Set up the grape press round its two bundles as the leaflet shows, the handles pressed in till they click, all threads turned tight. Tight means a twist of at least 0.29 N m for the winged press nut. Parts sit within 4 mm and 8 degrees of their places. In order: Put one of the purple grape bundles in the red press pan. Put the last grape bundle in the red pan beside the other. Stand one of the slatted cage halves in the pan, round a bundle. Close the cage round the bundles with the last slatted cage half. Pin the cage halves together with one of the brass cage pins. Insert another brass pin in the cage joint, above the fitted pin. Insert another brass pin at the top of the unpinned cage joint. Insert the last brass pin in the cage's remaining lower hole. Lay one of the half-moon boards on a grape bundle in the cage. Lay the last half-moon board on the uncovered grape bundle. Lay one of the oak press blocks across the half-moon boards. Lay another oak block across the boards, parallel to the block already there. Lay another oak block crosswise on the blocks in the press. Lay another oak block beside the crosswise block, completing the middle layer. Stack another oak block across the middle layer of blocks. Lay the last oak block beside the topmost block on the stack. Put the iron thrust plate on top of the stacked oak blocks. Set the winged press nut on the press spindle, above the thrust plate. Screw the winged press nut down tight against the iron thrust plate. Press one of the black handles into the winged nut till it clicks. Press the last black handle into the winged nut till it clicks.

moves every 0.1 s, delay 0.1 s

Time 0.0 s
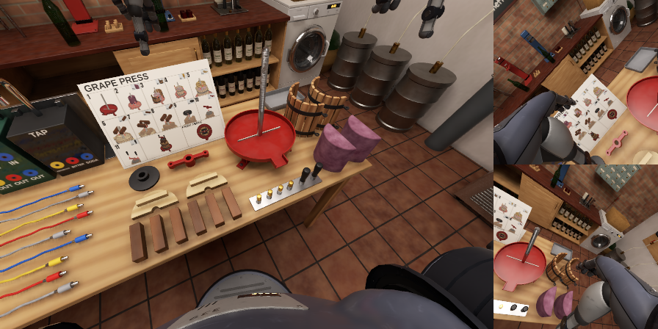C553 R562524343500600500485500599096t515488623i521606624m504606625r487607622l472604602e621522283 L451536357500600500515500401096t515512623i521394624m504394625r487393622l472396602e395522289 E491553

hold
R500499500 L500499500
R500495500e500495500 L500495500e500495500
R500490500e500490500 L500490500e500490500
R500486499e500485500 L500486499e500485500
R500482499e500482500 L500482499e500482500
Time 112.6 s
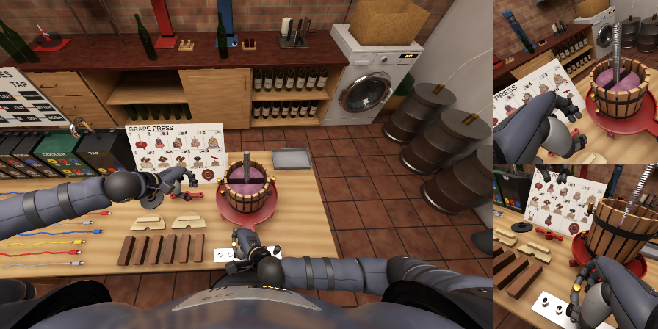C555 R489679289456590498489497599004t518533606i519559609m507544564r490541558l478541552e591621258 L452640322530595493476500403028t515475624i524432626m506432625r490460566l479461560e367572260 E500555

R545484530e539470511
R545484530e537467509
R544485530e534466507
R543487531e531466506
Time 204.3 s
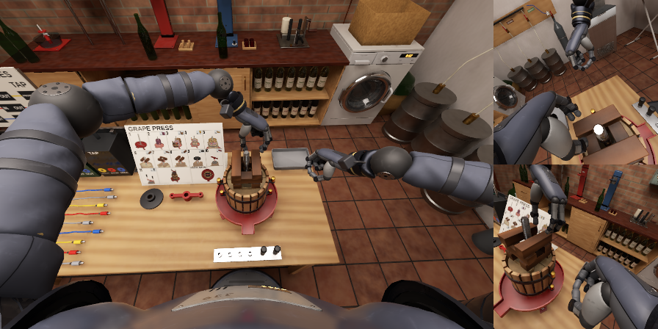C555 R549626328461592490474500597000t518539606i520551607m506544568r490541561l479540555e633557262 L504617350495597477401493493038t515480624i524427625m506426625r490459565l478460558e421554316 E500555

L452496501502485500500t500507500i500493500m500493500e453490481
L447505498502483500500i500494500e452493476
L447510497502483500500l500501501e453496473
L449513497503483500500e459498472
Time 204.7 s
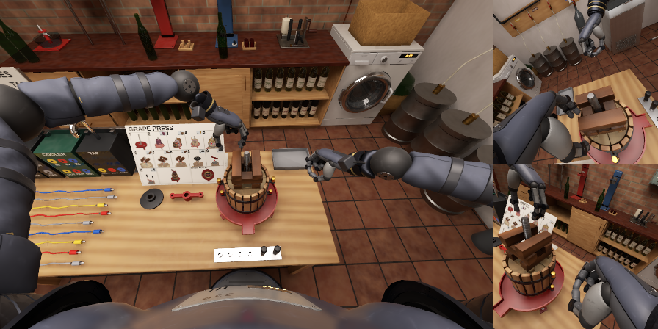C555 R549626328462592490474500597000t518539606i520551607m506544568r490541561l479540555e634557262 L484616350500598480405494469051t515486624i524420625m506420625r490459566l479460559e402549309 E500555

L450516496503483501500e461500470
L451519495502483501500e467500470
L452523494502483501500e470502471
L453525494502483501500e474503471
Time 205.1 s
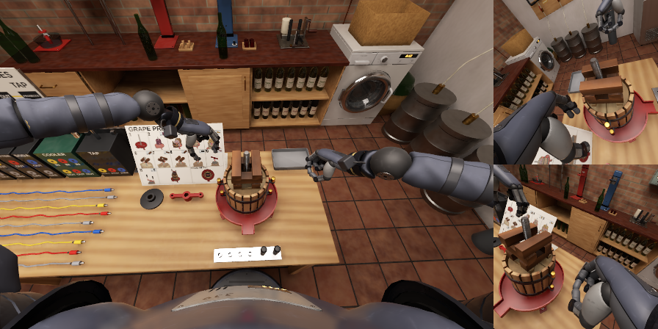C555 R549627328461592490474500597000t518539606i520551607m506544568r490541561l479540555e633557262 L462624348504599485416495445052t515487624i524420625m506420625r490460566l478461560e385549296 E500555

L455528494502483501500e478504473
L457530493502484501500e483505477
L459533492502484502500e486507479
L461534492502484502500
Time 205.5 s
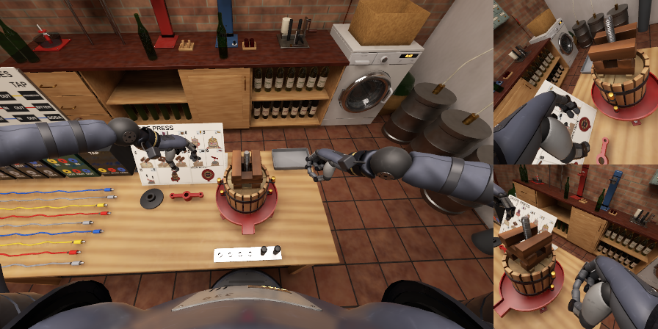C555 R549626328462592490474500597000t518539606i520551607m506544568r490541561l479540555e634557262 L442636346506599489433496426052t515487624i524420625m506420625r490460566l478461560e375551284 E500555

L461535492502485501500
L461535492502485502500
L462536493502485502500
L462536495502485502500
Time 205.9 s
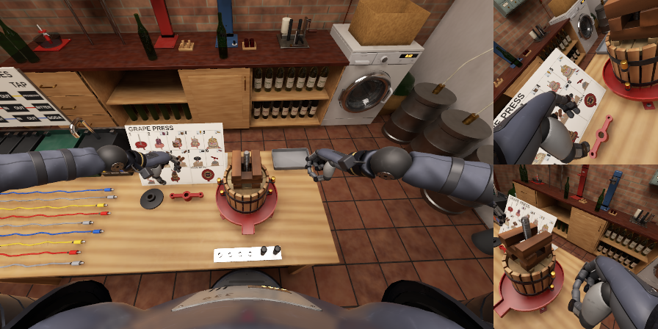C555 R549626328462592490474500597000t518539606i520551607m506544568r490541561l479540555e634557262 L425652342506600493452497412052t515487624i524420625m506420625r490460566l478461560e370556275 E500555

L462537496502485502500
L463538498502485502500
L464539500502486502500
L465539503501487502500
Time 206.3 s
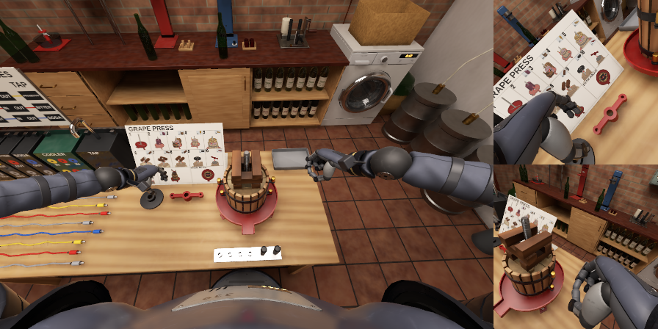C555 R549626328462592490474500597000t518539606i520551607m506544568r490541561l479540555e634557262 L409669341504600497473498404052t515487624i524420625m506420625r490460566l478461560e368566269 E500555

L465539504501487502500
L466539505502488502500
L469537505501488502500
L474532506501489502500
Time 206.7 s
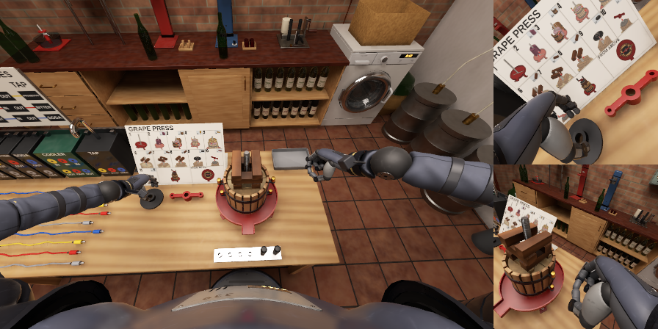C555 R549626328462592490474500597000t518539606i520551607m506544568r490541561l479540555e634557262 L394686343502600499492499400052t515487624i524420625m506420625r490460566l478461560e372578267 E500555

L482523505501491501500
L489514503501494501500
L495506503
L499502501500499501500
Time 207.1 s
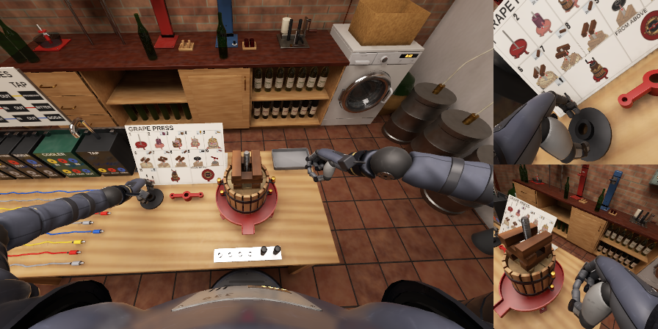C555 R549626328462592490474500597000t518539606i520551607m506544568r490541561l479540555e634557262 L387695344501600500503500400052t515487624i524420625m506420625r490460566l478461560e376587268 E500555

hold
hold
L501506500
L501512500t500495500i500504500m500504500
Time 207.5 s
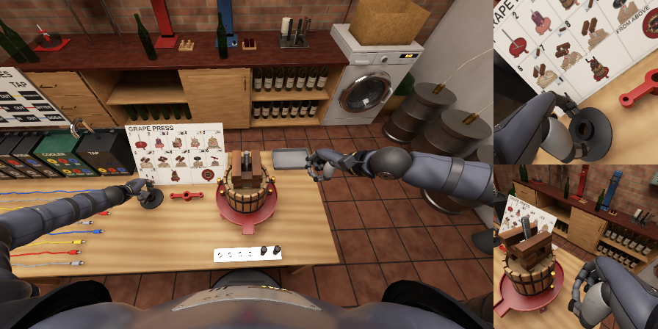C555 R549626328462592490474500597000t518539606i520551607m506544568r490541561l479540555e634557262 L387695345501600500504499400052t515487624i524420625m506420625r490460566l478461560e377588268 E500555

L501514500t500494500i500505500m500505500
L501512500501500500500i500505500m500505500
L501508500t500496500i500505500m500505500
Lt500496500i500505500m500505500
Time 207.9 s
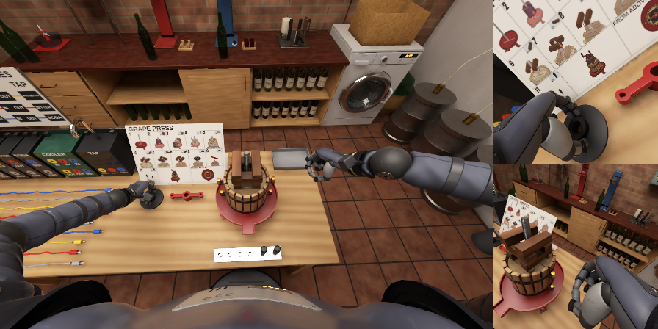C555 R549626328462592490474500597000t518539606i520551607m506544568r490541561l479540555e634557262 L387701345501600500503500400041t515481624i524425625m506425625r490460566l478461560e380593268 E500555

Li500505500m500505500
Lt499500500i500505500m500505500
Lt500501500i500505500m500505500
Lt501489498i499504499m500505499r500500499l500499499
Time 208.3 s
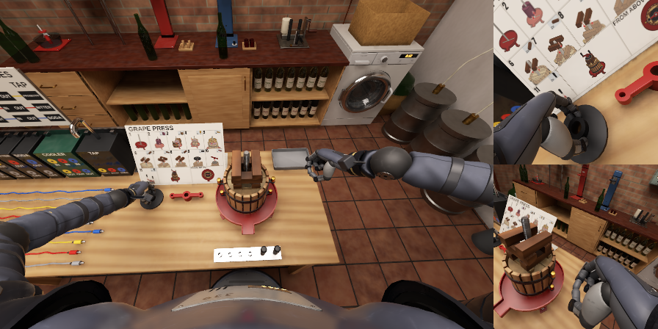C555 R549626328462592490474500597000t518539606i520551607m506544568r490541561l479540555e634557262 L387701345501600501504501400036t515480625i524430626m506429626r490460566l478461560e380594268 E500555

Lt502476494i499509497m500509496r500500497l501500498
Lt503467490i498513496m499513495l501499497
Li498514496r500500497
Lt501477494i499512497m500511497r500500497l501499497
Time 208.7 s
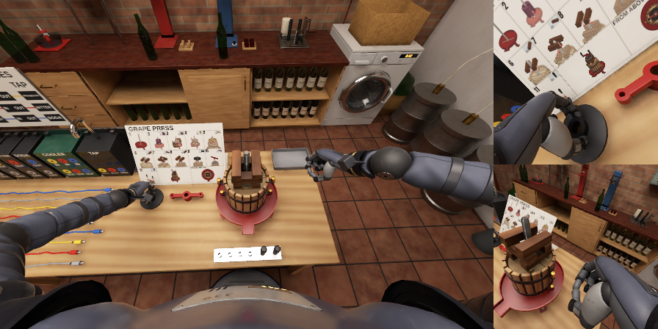C555 R549626328462592490474500597000t518539606i520551607m506544568r490541561l479540555e634557262 L387701345501600501504501400032t516477624i524431625m506430625r490460564l479461557e380594268 E500555

Lt501476493i499513497m500512496r500500497
Lt502473491i498514496m500514495r500500497l500500498
L500500499t502470490i498516496m499515495r500500497l500500498
L500495496l500500498
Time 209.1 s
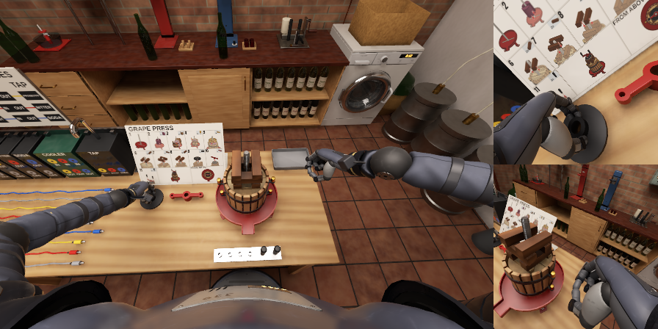C555 R549626328462592490474500597000t518539606i520551607m506544568r490541561l479540555e633557262 L387701345501600500504500400031t516477624i524431625m506430625r490460560l479460554e380593268 E500555

L501489492r500499497l500499498
L505475488
L511463484500501500500
L519454483500503500500m500515494r500499499l500499499e477468482
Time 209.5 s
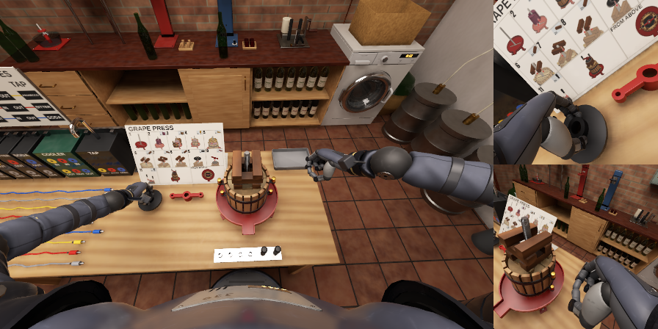C555 R549626328462592490474500597000t518539606i520551607m506544568r490541561l479540555e634557261 L389695340501600500503500400031t515477624i524432626m505430625r490459557l478459552e377590263 E500555

L527453486500505500500e481468488
L533455492500506500500e487474494
L537458497500506499500r499499499e492480498
L539460499500507499500e495484501
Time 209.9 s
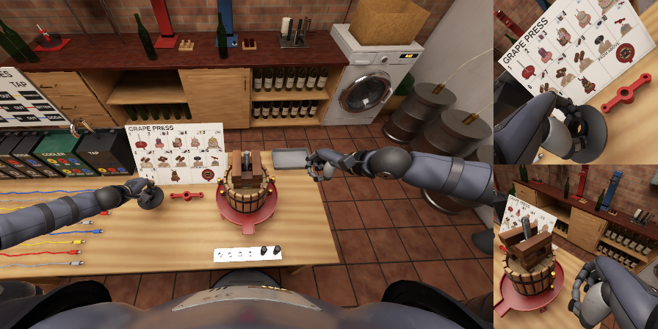C555 R549626328462592490474500597000t518539606i520551607m506544568r490541561l479540555e634557262 L400676335500600500496500400031t515477624i524432626m506430625r490458556l478458551e368578257 E500555

L539461499500507500500e497487503
L540460499500507500500e498489505
L540459499500507500500
L539460499500507500500
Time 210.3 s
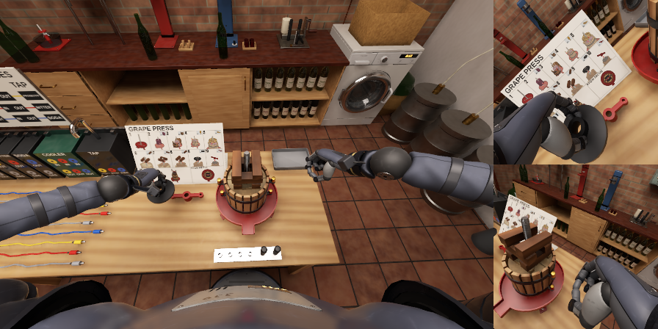C555 R549627328462592490474500597000t518539606i520551607m506544568r490541561l479540555e634557262 L417659335500600500486500401031t515477624i524432626m506430625r489457556l478458551e366572258 E500555

L539461499500507500500
L539461499500507499500
L539460499500507499500
L539460499500507500500
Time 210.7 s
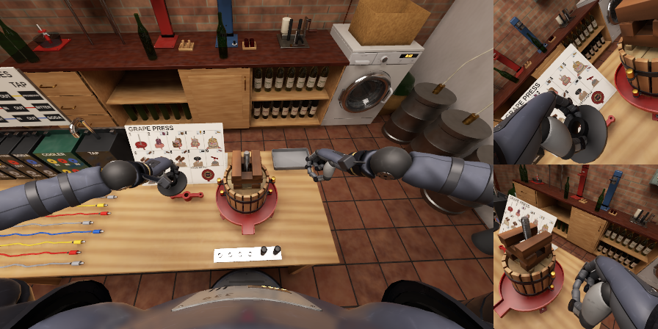C555 R549626328462592490474500597000t518539606i520551607m506544568r490541561l479540555e634557262 L434643334501600500476501403031t515477624i524432626m506430625r489457556l478458551e367571261 E500555

L539460499500507500500
L539460499500507500500
L540461499500507500500e513498529
L540461499500507500500e516497532
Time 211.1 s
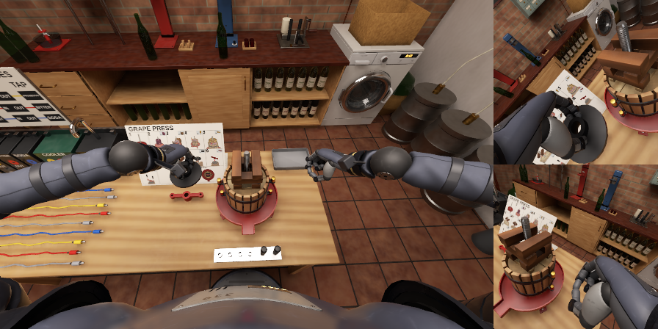C555 R549626328462592490474500597000t518539606i520551607m506544568r490541561l479540555e634557262 L451626334500600500466501406031t515477624i524432626m506430625r489457556l478458551e371571270 E500555

L540462499500506500500e520497534
L541463501500504500500e524497537
L542464501500503500500e531496540
L544465502e533496540
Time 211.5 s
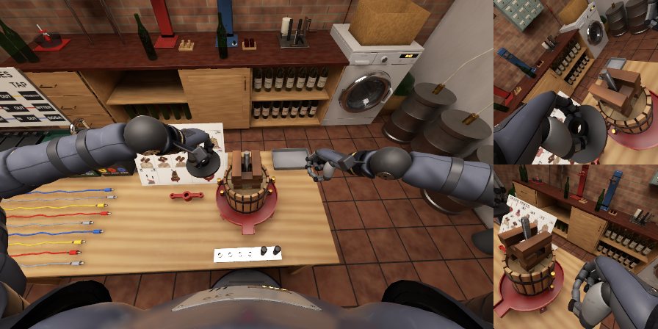C555 R549626328462592490474500597000t518539606i520551607m506544568r490541561l479540555e634557262 L469611334500600500459500409031t515477624i525432626m506430625r489457556l478458551e379570285 E500555

L544469504e538493539
L543478506500501500500e540493535
L541487507e538496529
L535498508500502500500
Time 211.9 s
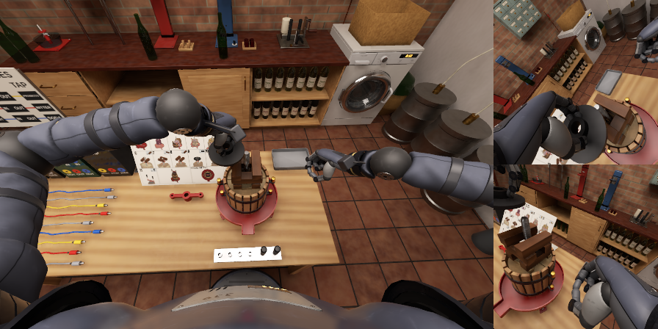C555 R549627328462592490474500597000t518539606i520551607m506544568r490541561l479540555e633557262 L487600336500600500457500410031t515477624i525432626m506430625r489457556l478458551e395568302 E500555

L529505508500503500500
L520508507500503499500
L512507505
L505503502
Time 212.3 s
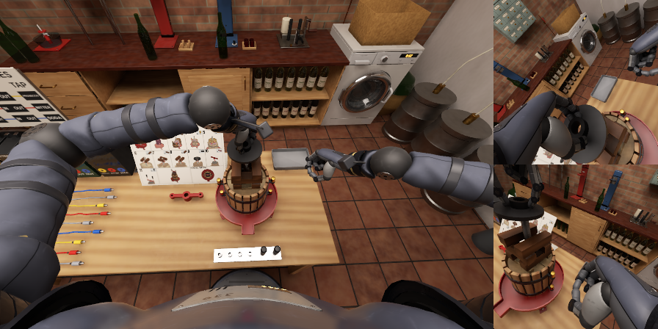C555 R549627328462592490474500597000t518539606i520551607m506544568r490541561l479540555e633557262 L498603339500600500454500411031t515477624i525432626m506430625r489457556l478458551e407569308 E500555

hold
Lt503470490i497516495m500515494
L500498499
hold
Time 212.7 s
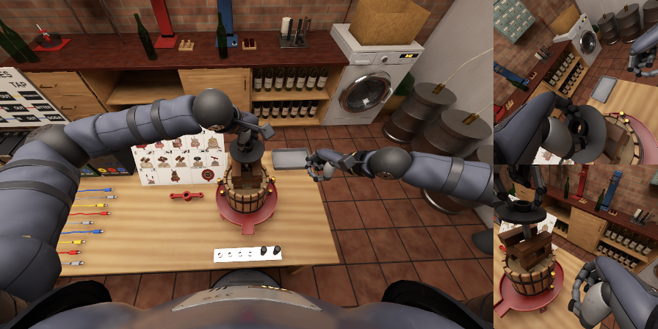C555 R549626328462592490474500597000t518539606i520551607m506544568r490541561l479540555e634557262 L500604340501600500454500411031t515477624i524432626m506430625r489457556l478458551e408570309 E500555

L500501499501500501500
L500504498502500501500
L500507497
L499509498
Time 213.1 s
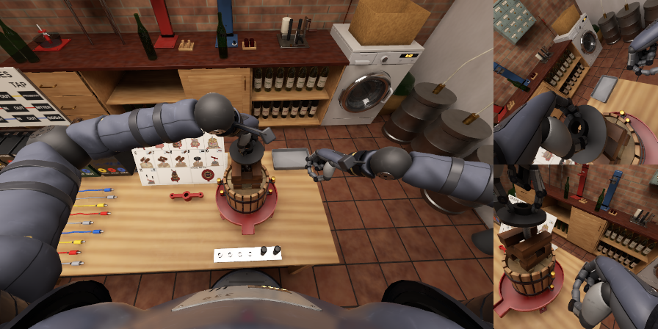C555 R549626328462592490474500597000t518539606i520551607m506544568r490541561l479540555e634557262 L500606340500600501454501411031t515477624i524432626m506430625r489457556l478458551e409571309 E500555

L499512499
L500514500
L500517499
L500520499t503477493i498512496m500511496
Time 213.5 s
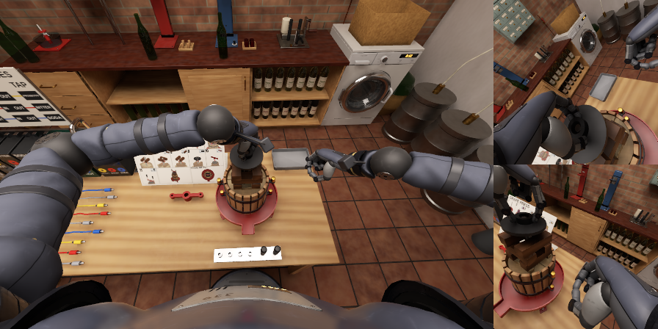C555 R549626328462592490474500597000t518539606i520551607m506544568r490541561l479540555e634557262 L500613340500600501454501411031t515477624i524432626m506430625r489457556l478458551e408575307 E500555

L500517499t501492499i499504499m500504499e499506497
L500511499t500501500i500499500m500499500
L500504500t500502500i500498500m500498500
Lt500502500i500497500m500496500
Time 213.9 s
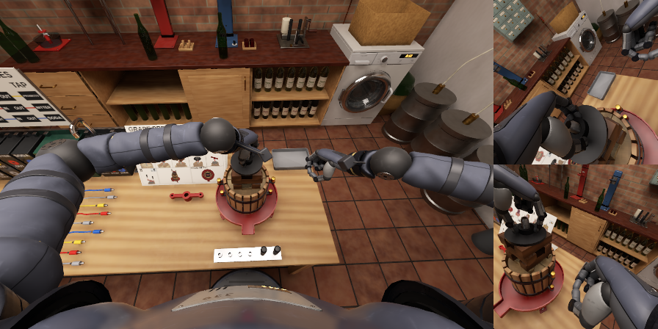C555 R549627328462592490474500597000t518539606i520551607m506544568r490541561l479540555e634557262 L500619340500600502454502411034t515479625i524431626m506429626r489457556l478458551e408578306 E500555

Lt500503500i500496500m500496500
Lt500509500i500489500m500490500r500500503l501502502
Lm500493500r500501504l500501503
Lt500507500i500494500r500502507l501502506
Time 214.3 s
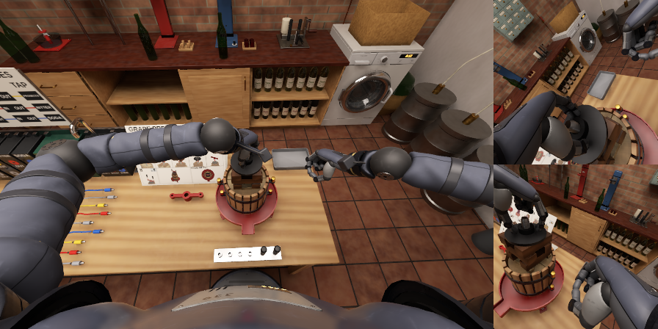C555 R549627328462592490474500597000t518539606i520551607m506544568r490541561l479540555e633557262 L500620340500600502454501411049t515485625i524422626m506421626r490458558l478459552e408578306 E500555

Lt500501500i500499500m500500499r500501504l500500504
L497498501t500499500i500501500r500500503l500500502
L492496504t500498500r500500502l500500502
L482493510
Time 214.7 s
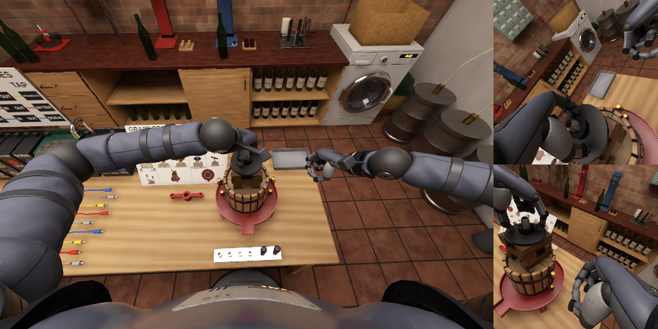C555 R549627328462592490474500597000t518539606i520551607m506544568r490541561l479540555e633557262 L499619340500600502454501411054t515488625i524419626m506420625r490459563l478460557e407578306 E500555

L472490516r500500502
L463496517500500499500l501500501
L456507515500499498500r500500501
L456520510500499498500r500501501e465500473
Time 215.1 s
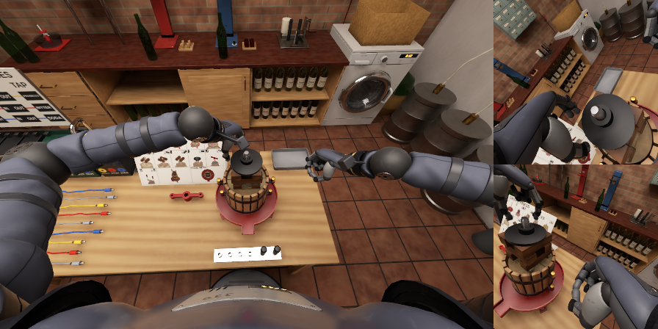C555 R549627328461592490474500597000t518539606i520551607m506544568r490541561l479540555e633557262 L486617347501600502454502411053t515487625i524420626m506420625r490459565l479460559e398575302 E500555

L460530504501499498500l500501501e470503472
L463536500501498498500
L465539498500498497500
L467540497500498497500
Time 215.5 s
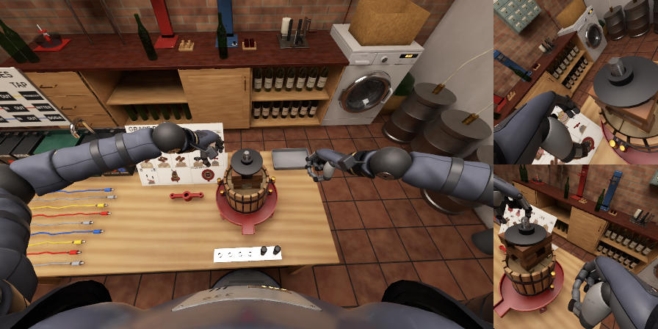C555 R549627328462592490474500597000t518539606i520551607m506544568r490541561l479540555e634557262 L469631349504600502456504410053t515487625i524420626m506420625r490460566l478461560e385577290 E500555

L467540497500498498500
L468541497500498498500
L470542498501499498500
L471543497501499498500
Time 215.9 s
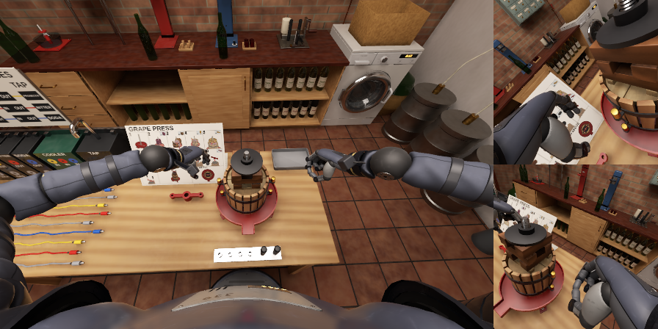C555 R549627328462592490474500597000t518539606i520551607m506544568r490541561l479540555e634557262 L455649347508600502459505409053t515487625i524420626m506420625r490460566l478461560e379580279 E500555

L472543497e496507488
L473544497500499499500e499508492
L474544497500499498500e502512493
L475545497500499498500e504514493
